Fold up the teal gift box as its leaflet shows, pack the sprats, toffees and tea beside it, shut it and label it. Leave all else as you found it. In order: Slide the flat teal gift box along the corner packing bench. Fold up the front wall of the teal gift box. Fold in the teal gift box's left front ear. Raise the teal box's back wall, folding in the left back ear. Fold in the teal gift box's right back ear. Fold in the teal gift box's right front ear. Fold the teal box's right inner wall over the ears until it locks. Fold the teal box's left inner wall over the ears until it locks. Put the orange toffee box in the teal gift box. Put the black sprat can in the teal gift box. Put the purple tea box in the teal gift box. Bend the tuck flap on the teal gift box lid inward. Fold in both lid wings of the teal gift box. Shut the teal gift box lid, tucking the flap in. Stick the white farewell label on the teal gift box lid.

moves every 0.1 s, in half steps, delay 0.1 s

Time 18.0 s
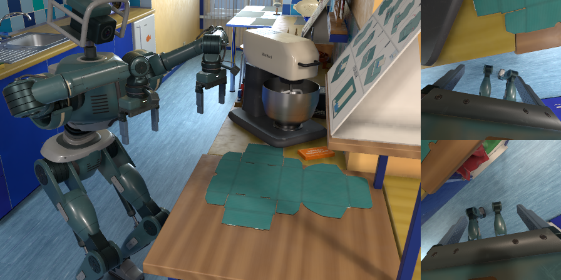C525 R446633538500600500439499421110e382590502 L500631595500600500440500420110e503588668

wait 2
B501497501
B502495503
B502492504
B503489505
B504487506
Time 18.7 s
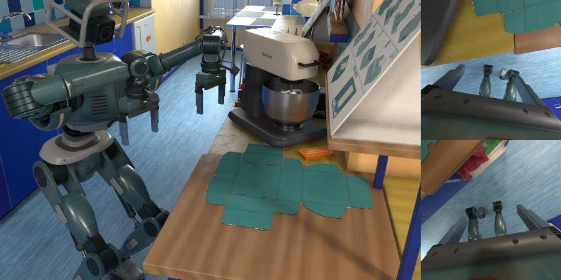C525 R446633536500600500439499420110e382590500 L499631593500600500441500419110e502588667

B505485508
B506482509
B507479510
B507477510
B508476512
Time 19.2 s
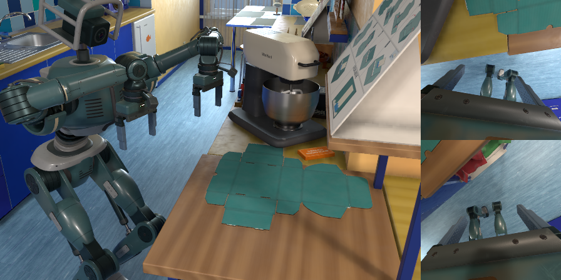C525 R445633529500600500442499418110e383590491 L497631587500600500443500418110e498588662

B508474513
B509472514
B510469515
B510468516
B511467516
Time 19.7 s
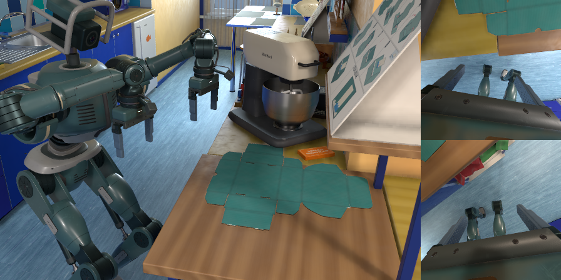C525 R445633517500600500446499416110e384590476 L493631578500600500448500415110e491588653

B511465517
B512464517
B512463518
B513462519
B513461519
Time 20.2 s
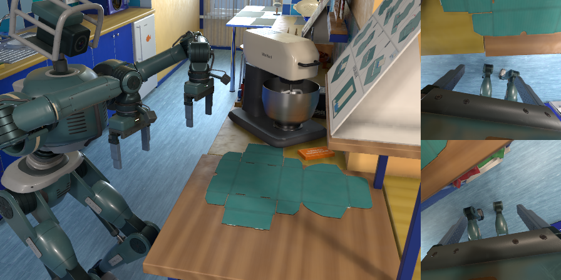C525 R446633501500600500452499412110e388590457 L490631566500600500454500411110e482588641

B513461519
B513460519
B513460520
B513460520
B513460519
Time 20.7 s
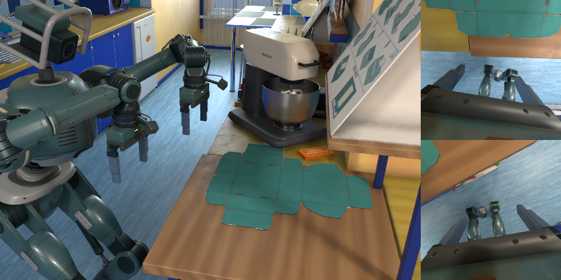C525 R448633484500600500459500409110e393590436 L487631552500600500460500408110e474588626

B513460519
B513460519
B513461519
B512462519
B512463518
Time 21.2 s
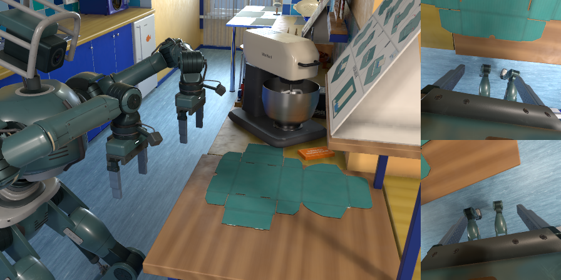C525 R451633468500600500465499406110e400590416 L485631537500600500467500406110e467588611

B512464518
B511465517
B511467516
B510468516
B510469515
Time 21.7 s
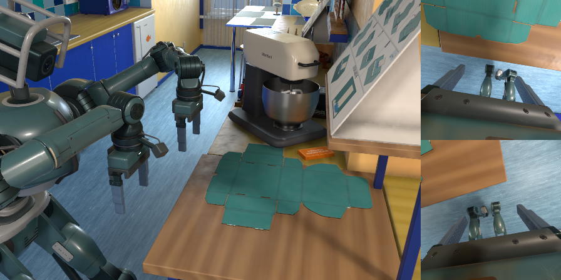C525 R454633453500600500471499404110e407590398 L484631525500600500473500404110e461588597

B509471514
B509474513
B508476512
B507478511
B506479510
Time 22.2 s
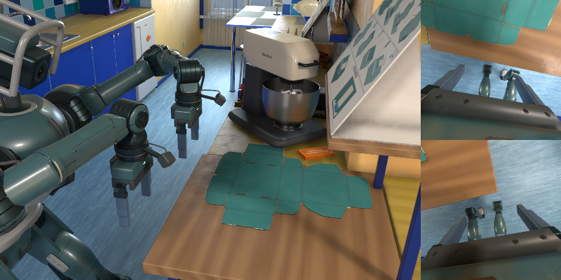C525 R458633442500600499476499403110e413590384 L484631516500600500478500402110e457588586

B505482508
B505485507
B504487506
B503490505
B503492504
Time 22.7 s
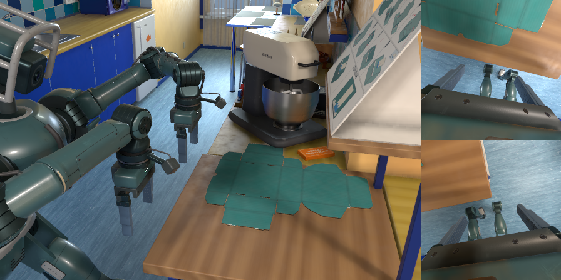C525 R460633436500600500479499402110e418590376 L484631510500600500481500402110e455588579

B502495503
hold
hold
hold
hold
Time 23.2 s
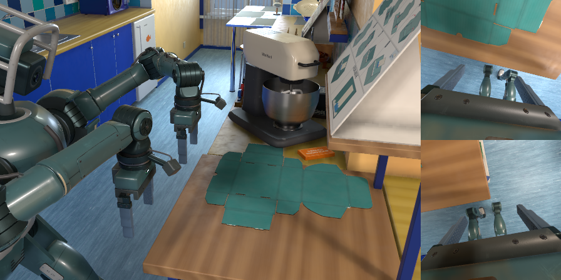C525 R460633435500600499480499402110e419590374 L484631509500600500481500402110e455588577

hold
R500494500 L500494500
R500482500e500482500 L500482500e500482500
R500464500e500464500 L500464500e500464500
R500452500e500454500 L500452500e500454500
R500446500e499452502 L500446500e498454499
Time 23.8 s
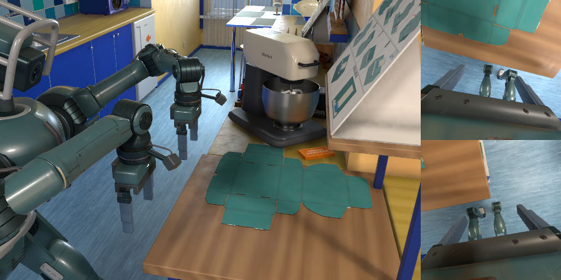C525 R461629435500600500480499402110e419586374 L484627509500600500481500402110e455584577

R500454500e499458502 L500454500e498458499
R499464502e500464500 L500464500e500462500
R500470500e501466498 L500470500e502464501
R500476500e501468498 L500476500e503468503
Le502484501
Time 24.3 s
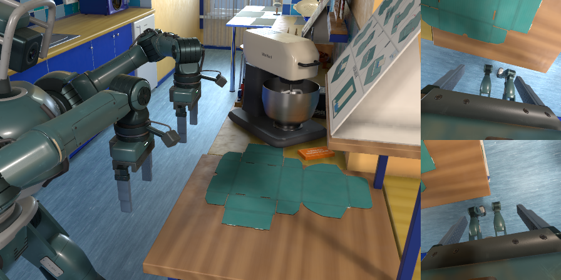C525 R461617435500600499480499402110e419575374 L484615509500600500481500402110e455572577

hold
hold
hold
hold
R519506518502500494500 L518512515500500497483
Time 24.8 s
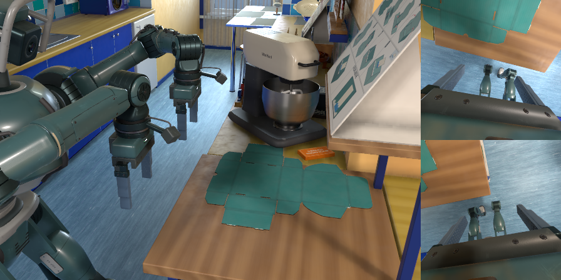C525 R460616435500600499480499402110e419573374 L484614509500600500481500402110e455571577

R541516539505498491495 L541526532498500493466
R563528562507496485500 L564540551498500490500
R579534581509496479493 L578550562497502487461
R585536586511496478500e552510556 L587554567497502485500
R586536587511496478500 L589554568496502483462
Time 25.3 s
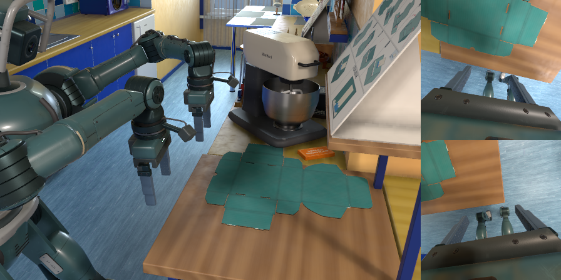C525 R473622447510599505482507402103e427575381 L496622519507600499481500402080e454577583

R586536587512496476500 L587554567496500483500e490530528
R588536588512496476495 L588556570497500485463e492530522
R589534587512496476500 L589554568497500485500e494528516
R586534587511496478500 L587554567497502485465
R586534587512496476500 L589552568496502483500
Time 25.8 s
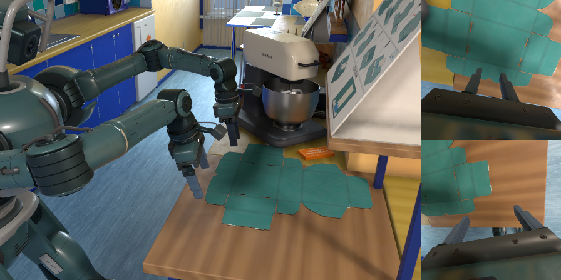C525 R496631470529594515488519403098e440581398 L519637538520598495480500402035e452586589

R586534587512496476495 L587552567496500483474
R586534587512496476500 L583550563497500485500
R588534588512496476500 L575544554499500486500
R588534585512496476500 L549528535498500490500
R585532583511496478500 L524512515
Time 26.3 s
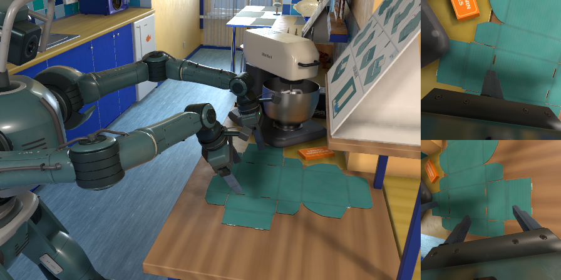C525 R519640494546585526497531405093e448591420 L541651556533594493479500402000e454594588

R566526568510496482500 L509502502500500497500
R547518550507498485497
R526508524
R511502509501500496500
hold
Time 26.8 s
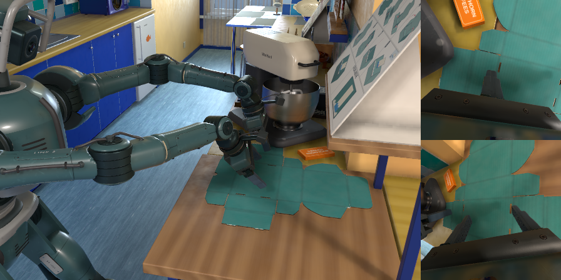C525 R534647510557575533505537407090e448601440 L544653558535593493479500402000e455596588

hold
hold
hold
R503510500 L503508503
R506520499 L509518505
R509534502 L513530506500502500500e509508489
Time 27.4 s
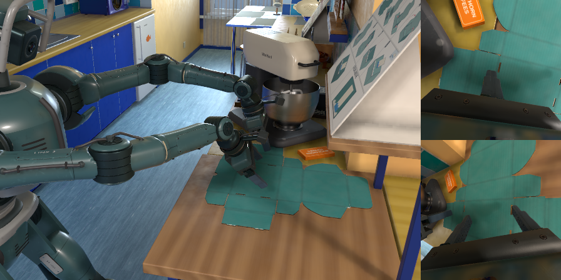C525 R534647510557575533505538407090e448602440 L545653558535593493479500402000e455596588

R512540502 L515536507e510512488
R509536502 L511534506e508512491
R504530501 L506528502
R500520500 L501520498
R495516496500502503500 L497514495
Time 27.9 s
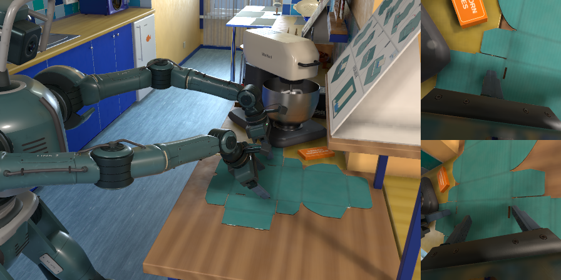C525 R537656510557575534505538408090e447607445 L547661559535593492478500402000e457599585

R489514485498504506500 L487510484500500503500
R480516471494506511500 L477512471501500506500
R475516458491506514500 L469512459501500506500
R473518451490508515500 L464512452501500506500
R472518449490510515500 L463512451501502508500
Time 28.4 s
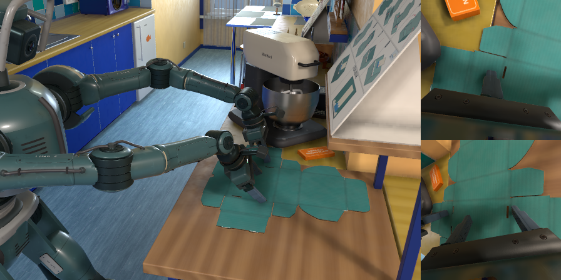C525 R533657506555578529502534406088e448605439 L544662554534594493478500402000e457598586

R471518447492510516500 L463512451
R469520446492510516500 L463512451502500507500e500490497
R468520448489508517500 L460512451501500508500e502486494
R470522449489508517500 L461512453e506492492
R470520449489508517500 L463512451501500506500
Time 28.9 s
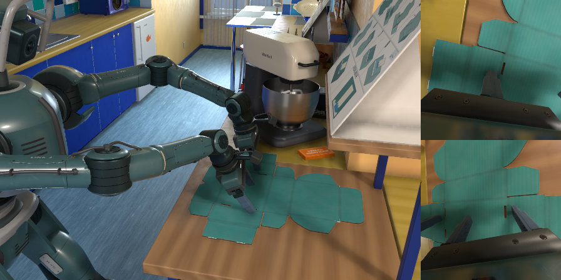C525 R526658494548586518492525403088e449601429 L535662542530595493478500402000e457596586

R469522446489510517500 L463512451501500508500
R468522445489508517500 L461512450501500508500
R467522446487508515500 L463512451501500508500
R468522448487508515500 L463512451
R468522448490508515500 L461512453501500506500
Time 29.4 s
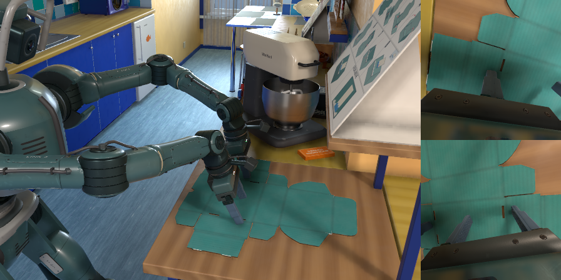C525 R518660481539592505484512402088e449598422 L526662529526596494478500402000e458595583

R467522446490508515500 L461512453502500507500
R465522445493506515500 L463512451501500508500e513492475
R467522446496504515500 L463512451501500508500
R465520445499504514500 L460512451
R464520447501504514500e486494447 L461512450501502506500
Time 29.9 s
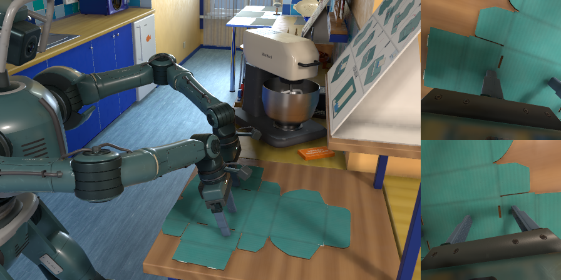C525 R510662469529596495480501402088e448596415 L517662517523597495478500402000e461593578

R462518448503502513500 L461512450501502508500
R464518447504502511500 L463512451
R465518448504500511500 L464512455501500506500
R469518453502500510500 L468512460501500506500
R477518468502502507500 L479512472
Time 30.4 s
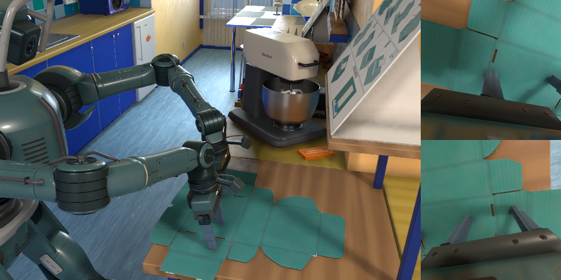C525 R501662457520598496479500402088e444594402 L508662505519598496478500403000e464592572

R487518481502502507500 L487512484
R493518489 L494512492500500503500
hold
hold
hold
